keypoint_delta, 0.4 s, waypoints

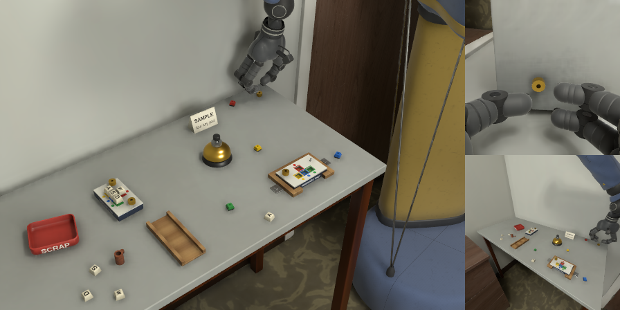R 69 884 1372, -17 98 10, -76 -7 -64, 20, tips 0 -22 159, 15 21 160, -15 20 160. Camera 919, 0 64 77, 100 0 0

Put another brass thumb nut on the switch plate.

R500504504497500498503500504t500500500i500500500m500500500
